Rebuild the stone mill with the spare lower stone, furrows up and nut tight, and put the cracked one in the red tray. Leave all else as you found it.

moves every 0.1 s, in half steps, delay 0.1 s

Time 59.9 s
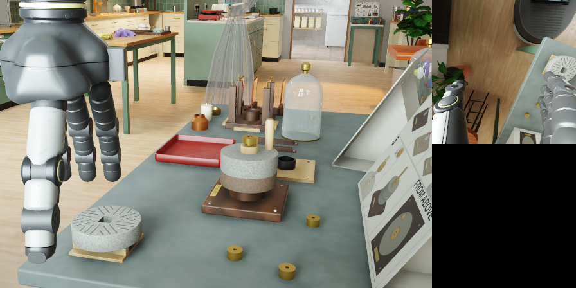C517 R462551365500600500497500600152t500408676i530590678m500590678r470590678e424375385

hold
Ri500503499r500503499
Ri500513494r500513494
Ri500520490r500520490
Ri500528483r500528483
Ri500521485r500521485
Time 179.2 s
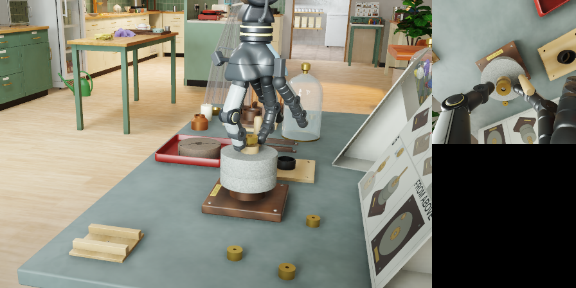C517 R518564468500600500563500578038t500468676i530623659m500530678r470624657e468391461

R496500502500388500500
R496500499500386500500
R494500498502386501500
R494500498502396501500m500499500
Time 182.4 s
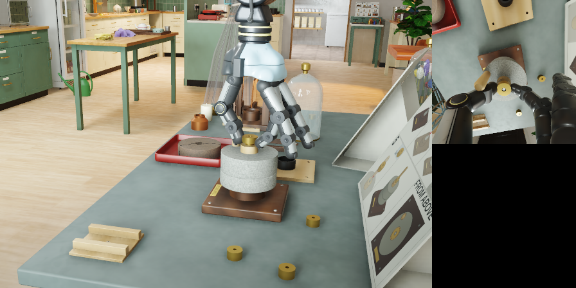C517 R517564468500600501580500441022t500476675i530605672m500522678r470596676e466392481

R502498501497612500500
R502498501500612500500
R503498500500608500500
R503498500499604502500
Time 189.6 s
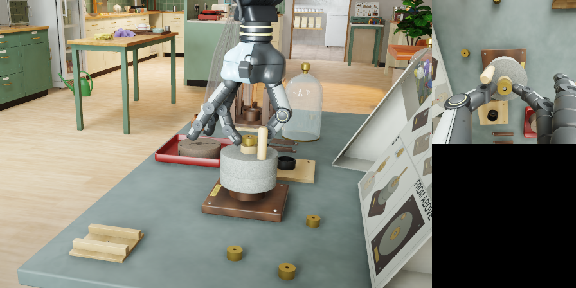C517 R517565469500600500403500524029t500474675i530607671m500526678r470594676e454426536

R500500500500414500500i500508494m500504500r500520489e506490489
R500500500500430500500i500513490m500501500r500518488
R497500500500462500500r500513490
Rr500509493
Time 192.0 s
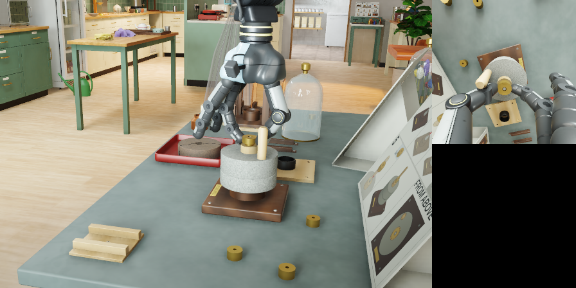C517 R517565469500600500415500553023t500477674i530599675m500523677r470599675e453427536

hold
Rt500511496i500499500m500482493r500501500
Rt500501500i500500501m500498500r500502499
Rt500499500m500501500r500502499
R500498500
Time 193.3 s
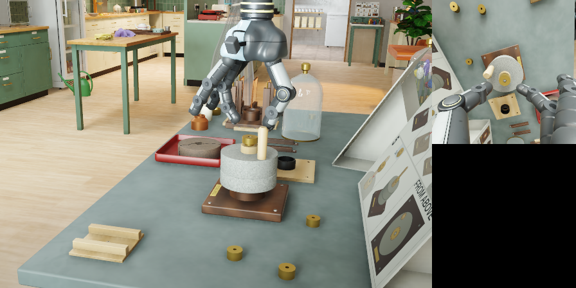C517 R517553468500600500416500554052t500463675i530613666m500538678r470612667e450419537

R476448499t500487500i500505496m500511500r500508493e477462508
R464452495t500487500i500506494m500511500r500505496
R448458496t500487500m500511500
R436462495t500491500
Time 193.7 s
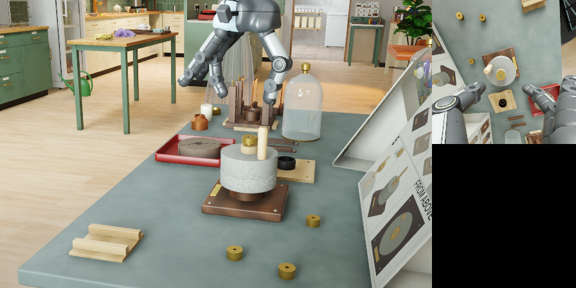C517 R513541468500600500416500554079t500448676i530620661m500551678r470623658e445411539

R428464494i500503497e458456516
R425464494i500503497e457458515
R436470495i500503497e463466513
R455480497i500503497
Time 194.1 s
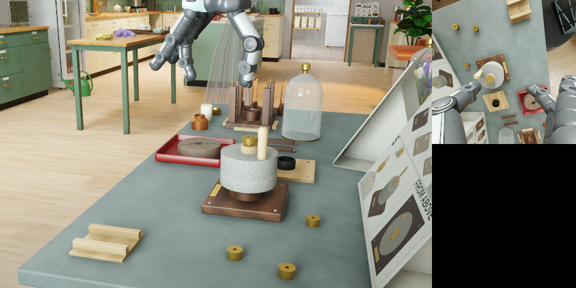C517 R499534467501600500416500554095t500440676i530618663m500558679r470625657e437401542

R477490498i500503497
Ri500504496
hold
Ri500506495
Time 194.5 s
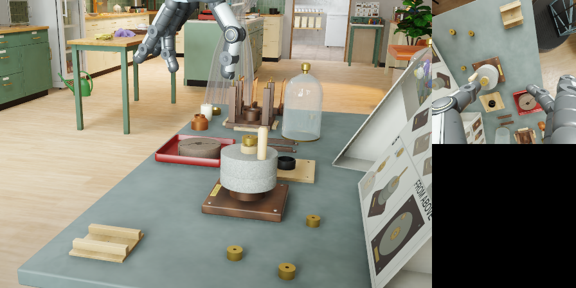C517 R492531467500600500416500554095t500440676i530615665m500558679r470625657e433397542

hold
hold
Ri500505496
Ri500505496
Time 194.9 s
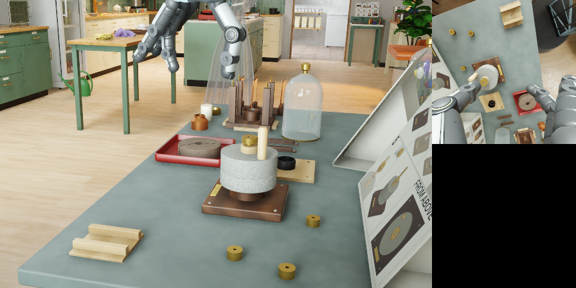C517 R493531467500600500416500554095t500440676i530618663m500558679r470625657e433397543

Ri500505496
Ri500504496
hold
hold
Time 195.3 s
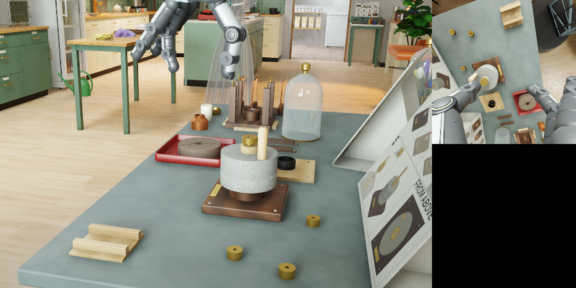C517 R493531467500600500416500554095t500440676i530623659m500558679r470625657e433397543

hold
hold
hold
hold
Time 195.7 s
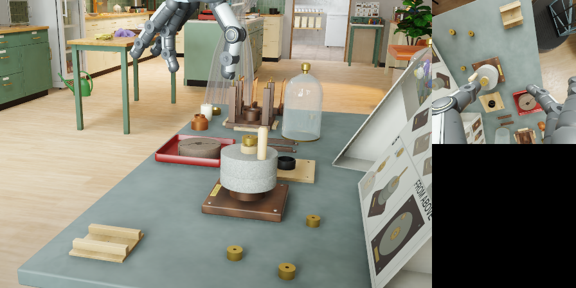C517 R493531467500600500416500554095t500440676i530624657m500558679r470625657e433397543

hold
hold
hold
hold
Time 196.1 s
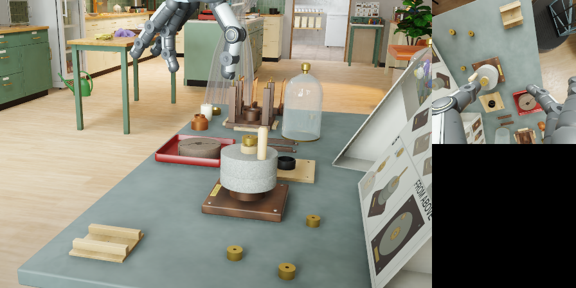C517 R493531467500600500416500554095t500440676i530624657m500558679r470625657e433397543

done
